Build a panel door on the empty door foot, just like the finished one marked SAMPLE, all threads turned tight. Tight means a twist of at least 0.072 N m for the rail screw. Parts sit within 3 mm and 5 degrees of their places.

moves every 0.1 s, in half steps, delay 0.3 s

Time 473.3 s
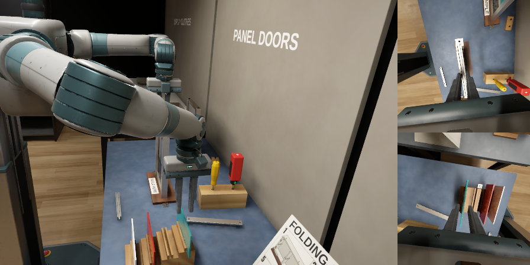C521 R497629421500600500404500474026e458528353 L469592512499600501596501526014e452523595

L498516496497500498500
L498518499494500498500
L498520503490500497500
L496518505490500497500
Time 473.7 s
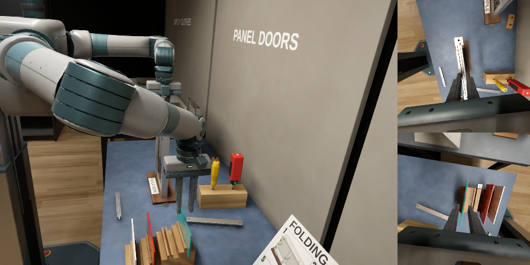C521 R497629421500600500404500474026e458528353 L469595512500600499596500526014e452525595

L496510505492500497500
hold
hold
hold
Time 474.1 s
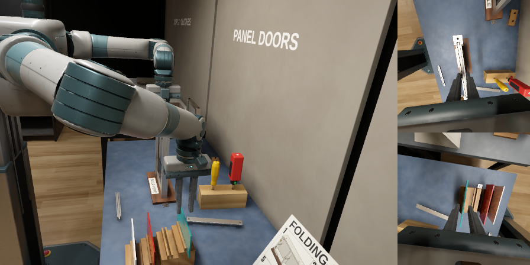C521 R497629421500600500404500474026e458528353 L469599512502600494596500526014e450529599

hold
L498526503
L498558503e500532497
L496594505
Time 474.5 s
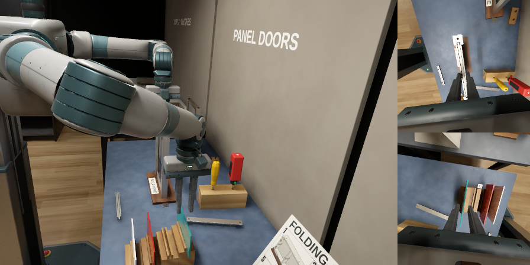C521 R497629421500600500404500474026e458528353 L469599512503600493596499526014e450529599

R499500502 L498612503
R497514500 L496624502499500502500
R498530499 L497624500
R498540499 L497616500
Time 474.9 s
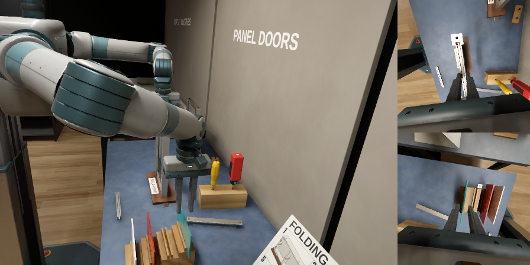C521 R497629421500600500404500474026e458528353 L469611512502600493596500526014e449538599

R498540499 L496602502
R496534502 L496576502
R496528502 L498548503
L499524502
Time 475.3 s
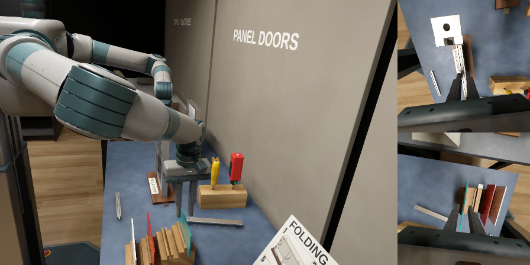C521 R497634421500600500404500474026e459530354 L469632512501600493596501526014e447552598

hold
hold
R499498502500500500474 L497500500500500500521
Re508496509
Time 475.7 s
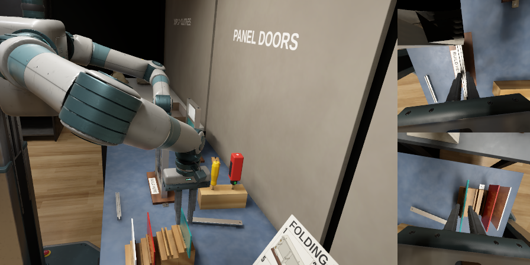C521 R497639421500600500404500474026e460532355 L469641512502600493596500526014e446556597

hold
R496498502
R496494502 L496494502
R496476502 L497472500
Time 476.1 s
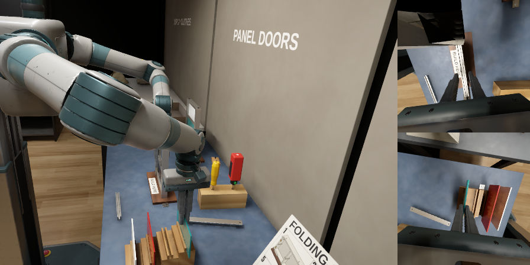C521 R497639421500600500404500474003e460532355 L469641512501600493596500526035e446556597

R498456503 L499450502
R497442520498500499500 L496438499
R495440539 L489444494498500499500
R491436572497500500500 L470468476491498498500
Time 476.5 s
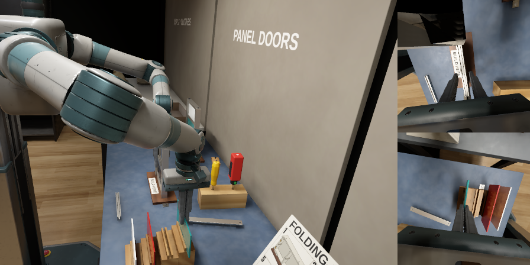C521 R497637421500600500404500474003e460530354 L469639512502600493596500526035e447553597

R490432594497500500500e555470559 L451492456484498498500e496518502
R490428609497500500500e564466574 L428514433477498497500e490544500
R488428613496500499500e565464582 L418528417470498496500e482568494
R488428613e564464586 L416538406468498495500e478584485
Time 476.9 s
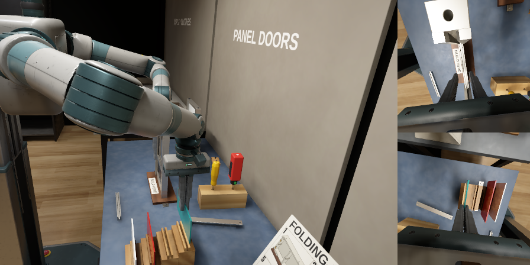C521 R496628427501600500404501474003e462528356 L468631510502600491596500527035e447550598

R488428613e559462590 L423544401468498495500
R489428614498500499500 L430550399472498493500
R489428614498500499500 L437556399476498491500
R491426612 L439562403477498490500
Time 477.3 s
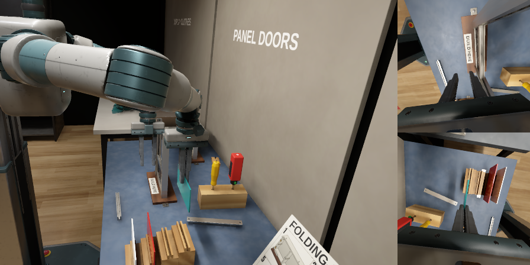C521 R495616446501600497404500474003e473521370 L455635497505597476596502528035e445561597

R489424611498500499500 L439564406479498488500
R485424610e534452606 L444562415482498491500
R479424611498500499500e529450609 L452558429485498493500
R473424609498500499500e521450609 L470550451490498497500
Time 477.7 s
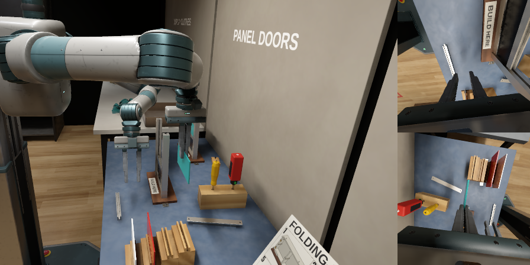C521 R493603466502600496403500474003e482514387 L444645479510592461596502528035e440579589

R464428607e515454606 L484538475
R453432605e510456604 L495522491
R440438603499500502500e505458603 L498508499498500499500
R426444597
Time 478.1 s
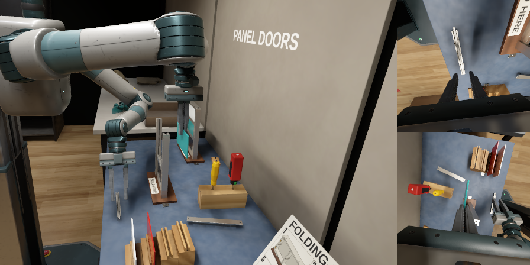C521 R489589488502600495403501474003e488503411 L435657465514587453595501530035e431595580

R419452589497500500500
R423468575
R437486557
R460506535
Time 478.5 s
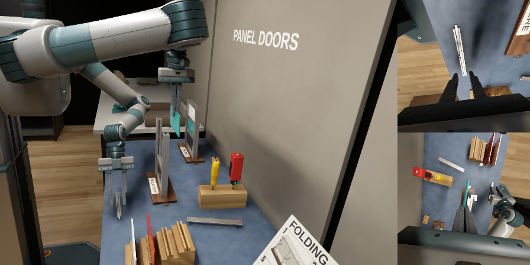C521 R480579504502600494403500474003e488497425 L435659464514587452595501530035e430596580

R480518515
R493518502
hold
hold
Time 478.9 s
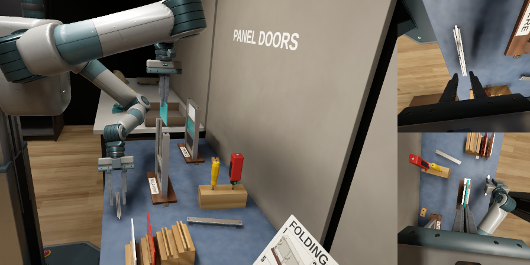C521 R469576515502600493403500474003e487493439 L435659464514586452595501530035e430596580

hold
hold
hold
R498498499
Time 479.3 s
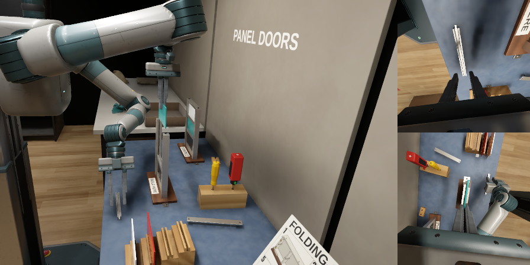C521 R468578515502600493403500474003e488495439 L435659464515586452595501530035e430596580

R498500496 L500500497
hold
L498498496
R498498499
L498498499
hold
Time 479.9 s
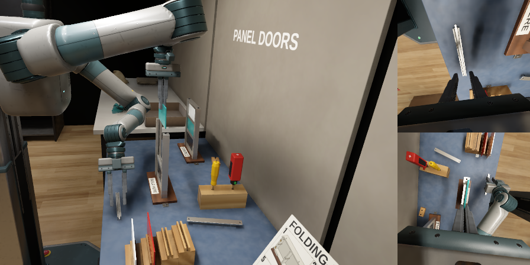C521 R468578515502600493403500474003e488495439 L435659464514586452595501530035e431596580

R497500500
R498506499
R500516500503500500500
R500518503
R498516506
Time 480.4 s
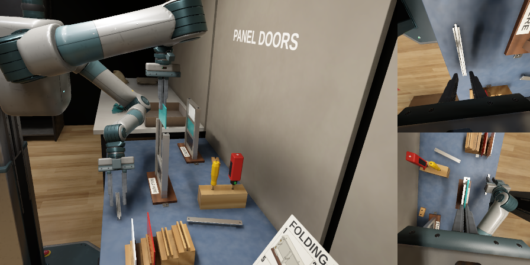C521 R469578515502600493403500474003e488495439 L435659464514586452595501530035e431596580

R496516505504500501500
R496520499507500501500
R498520493509500502500
R500518490510500503500
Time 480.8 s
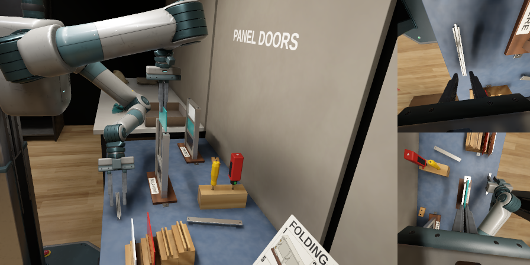C521 R469582516502600495403500474003e488498439 L436659464514586452595501530035e431596580

R501510493
hold
R497500500
hold
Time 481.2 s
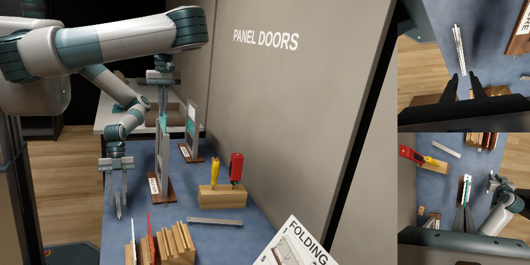C521 R469585514500600500403500474003e489501435 L435659464514586452595501530035e431596580

hold
R498524499e503514502
R498552499e507532508
R498586499e511554509
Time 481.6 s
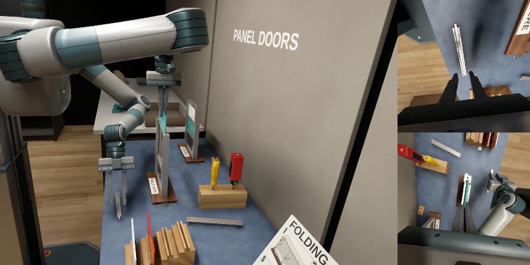C521 R469586514500600500403500474003e490502434 L435659464514586452595501530035e431596580

R499604502501500498500e511564511
R499618502
R497618500 L498502499
R497608500 L500516497
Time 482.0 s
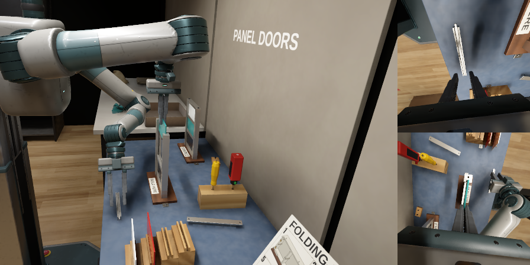C521 R469599514500600500403500474003e491509435 L436659464514586452595501530035e431596580

R497592500 L501534493501502498500
R497566500 L502542491
R498544499 L502536491e496508489
R498522499 L499522494
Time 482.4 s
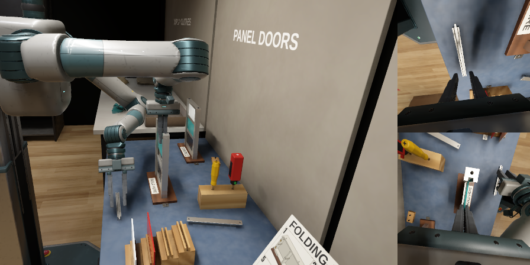C521 R469619514500600501403500474003e492523438 L436662463514587452596500530035e430597579

hold
R497500500 L497502500
R497500500500500500523 L499500502500500500466
hold
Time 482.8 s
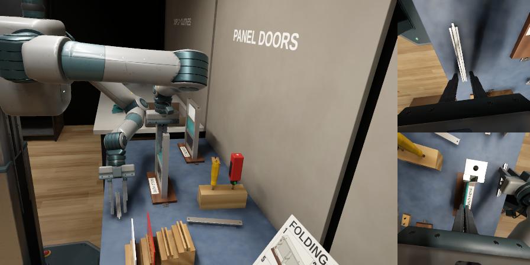C521 R469625514500600500403501474003e492527439 L436667462515587452596500529035e429599578

hold
hold
R497492500
R497470500
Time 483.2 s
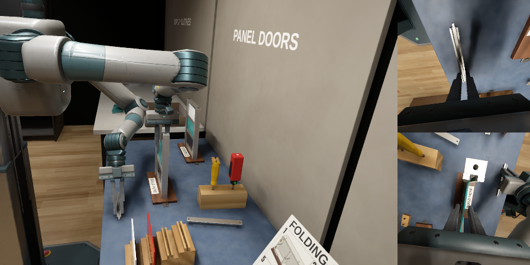C521 R469625514500600500403500474026e492527439 L436667462514587452596500529013e429599578

R498444499
R498416496e498444486
R497400488e497428475
R499390469e495422455
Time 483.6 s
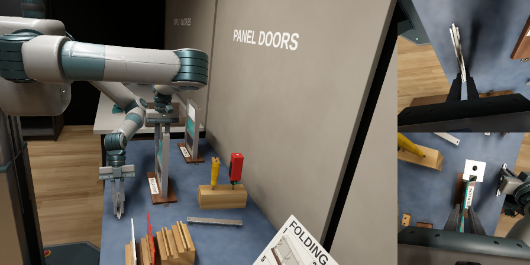C521 R469621514500600501403501474026e492524438 L436667462514587452596500529014e429599578

R500386449502500501500e490424431
R498394425
R497408406502500501500
R496434392 L498498499
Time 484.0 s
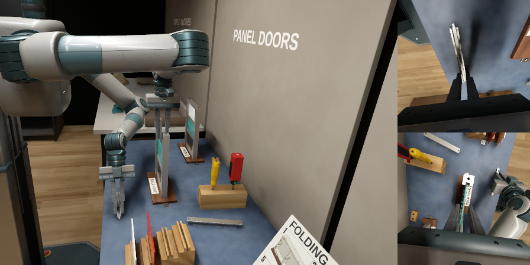C521 R469605511501600501403501474026e492515434 L436667462514587452596500529014e429599578

R493462383502500501500 L498494499
R493498377e469504368 L499478502
R491530379502500501500 L502456504
R489556385 L511430519
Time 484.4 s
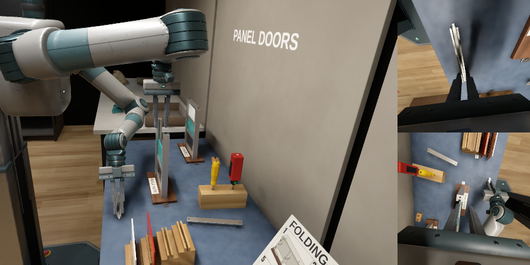C521 R469589492500600503403501474026e488504410 L436667462514587452596500529014e429599578

R489572392 L521414532503500500500e539442528
R486582398500500500500 L533400546e546424539
R487586400502500501500 L536394551504502501500
R486586402 L539392557
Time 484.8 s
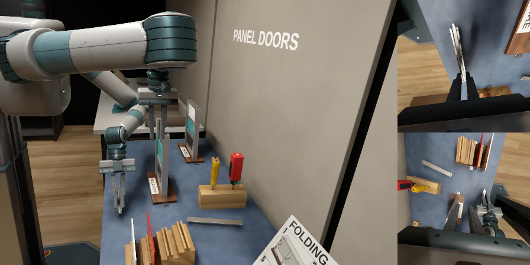C521 R468597471500600504403501474026e482510387 L438657464515587453596500529014e433593581

R484586401e439554403 L541390555504502501500
R482582400500500500500 L539390554
R482580397 L539388551503502500500
R483574392500500500500 L536386548e525398543
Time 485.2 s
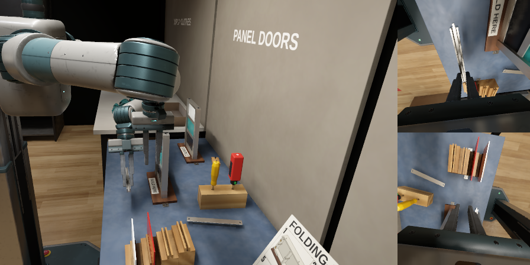C521 R467611455499600505403500474026e475519373 L444640473514588454596500529014e439582587

R482570387 L537384544504502501500e526392538
R481564386503500500500 L535382540e521392535
R479560387 L534382537e514398531
R482556397e395524433 L539384538502502501500
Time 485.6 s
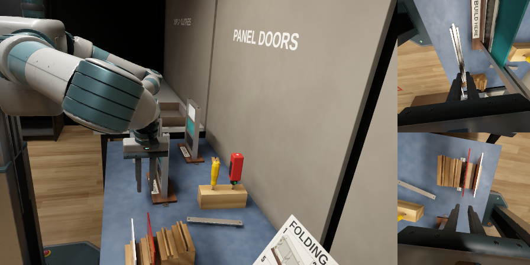C521 R464627433499600506404500474026e456529351 L452618483514589456596499528014e445560597

R484552411e416520452 L547390544
R489542443e453514476 L561408555502502501500
R494534472 L569428564
R497520495 L563458562502500501500
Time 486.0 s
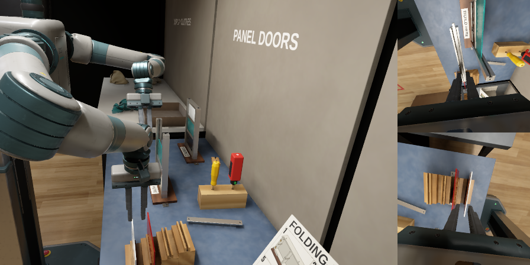C521 R461638414498600507404500474026e437533338 L459597489513589457596499527014e446543603

L550484550502500501500
L528508529
L510520513
hold
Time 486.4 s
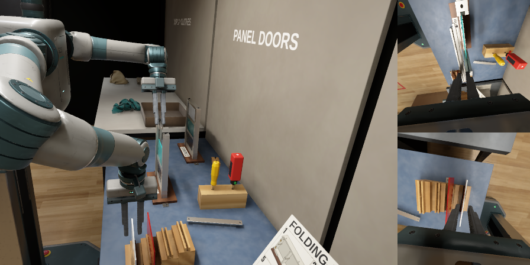C521 R460643411498600507404500474026e435534337 L470588499512590457596500526014e443535609

hold
hold
L496500502
R499498502
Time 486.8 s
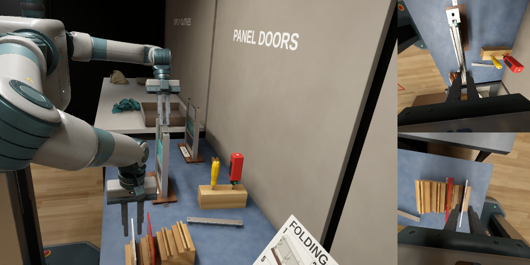C521 R460643411499600507403500474026e435534337 L472591501511590458597500526014e442537611

L497500500
hold
R499498502
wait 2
R498496503 L496506505
L498516506
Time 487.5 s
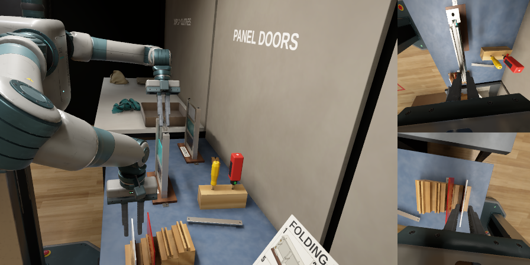C521 R460643411499600507404500474026e435534337 L472591501511590458596500526014e442537611

L498520503
R499498502 L500518500498500499500
L500514497497500498500
L498516499492500497500
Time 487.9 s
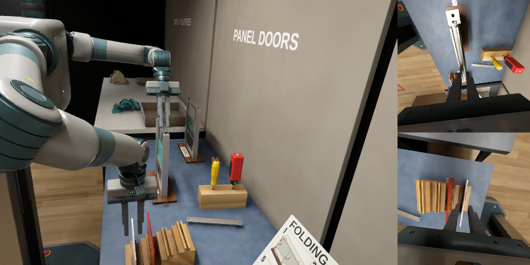C521 R460643411499600507403500474026e435534337 L472593502511590458597500526014e441538611

L496514502490500497500
L496514505490500497500
hold
L498502503496500499500
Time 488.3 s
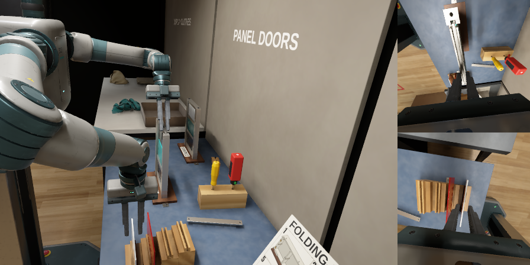C521 R461643411499600507403500474026e435534337 L472597501513588455597500526014e439542613

hold
hold
hold
hold
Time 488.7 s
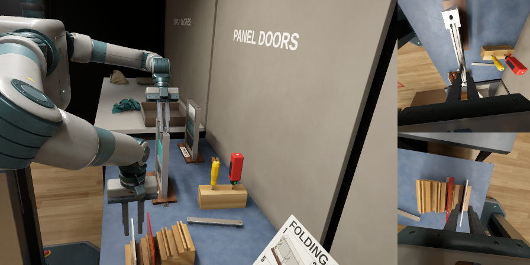C521 R461643411499600507404500474026e435534337 L472598502513587452597500526014e438545614

hold
L496498502
L495498503
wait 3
R499514502 L499528502
R499530502 L499560502
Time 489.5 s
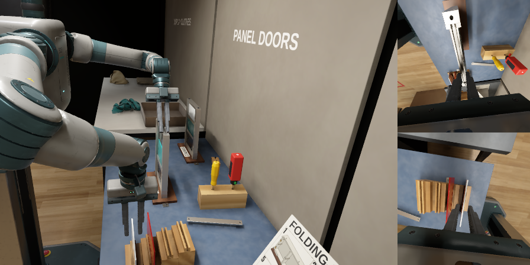C521 R461643411499600507403500474026e435534337 L472598502513586452597500526014e437545615

R498540503 L500588500
R498538503 L500594500e490556490
R498532503500500500500 L497578500e491546493
R497526500 L497554500e494530495
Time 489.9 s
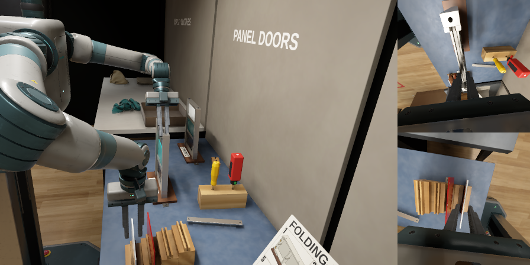C521 R461646411499600507404500474026e436535338 L472605502513587452597500526014e437548615

R497516500 L496526502
hold
hold
R499498502500500500474 L497500500500500500521
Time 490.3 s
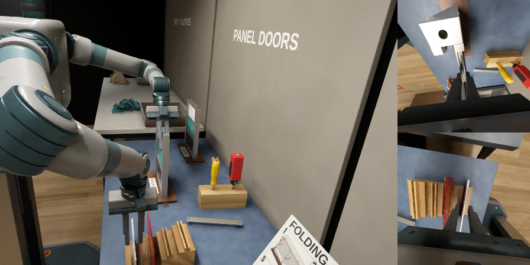C521 R461652411498600507404500474026e440538340 L473618501513586452597500526014e434557614

R499498502
hold
hold
R497494500 L498494503
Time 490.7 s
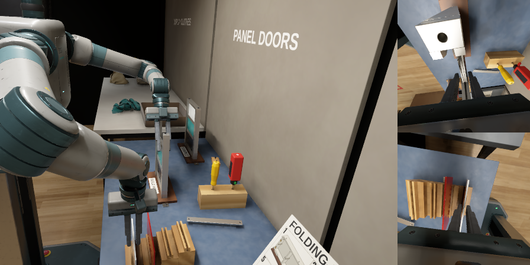C521 R461653411498600507404500474003e440538340 L472618501513587452597500526035e434557614

R497472500 L498472503
R498446506 L498448503500500500488
R498422522 L502438504503500500500
R501410541497500500500e518474506 L509448512506502499500
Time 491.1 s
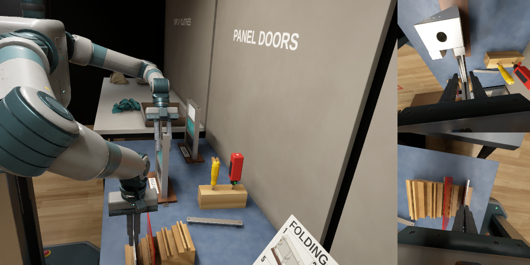C521 R461652411498600507404500474003e439537339 L473617502513587452597500526035e434556614

R503408564 L532476538512508494500
R504408582496500502500 L556502562520514490500
R504414595496500505500 L576524585529520489500
R505416601496500505500 L585536595534522489500
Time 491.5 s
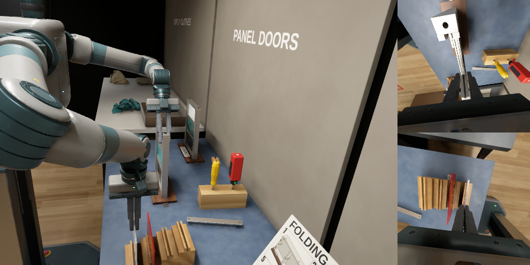C521 R461637417499600506403500474003e440533340 L475609503514588454597498525023e436550614

R504420602e602468583 L587542599537524488500e517466488
R504420602496500502500 L586546601539526490500
R502420601496498502500 L585546602539526490500
R502418601 L582550606537526491500
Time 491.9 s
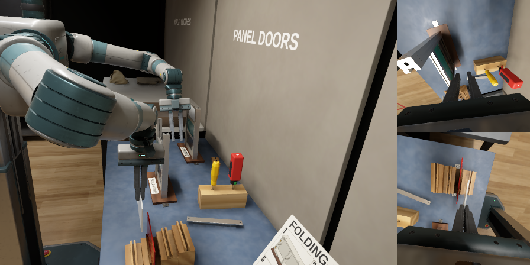C521 R462624432496600504403497474003e452531347 L487613517514593467599490513023e437546614

R502416601499500502500 L578556605537524491500
R503414599499500502500e568442602 L574562604538524494500
R503414599497500500500e562438605 L569566603538526494500
R504416598498500499500e551434606 L569568600538526494500
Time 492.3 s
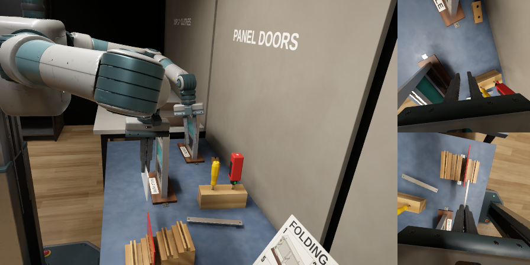C521 R463610450495600502404496473003e469523364 L503622535515598487598484493023e441542611

R505418601500500497500 L570570601537526496500
R505418603 L576566598537526496500
R505422606501500496500 L577564596538526497500
R507428607 L576566591537526498500
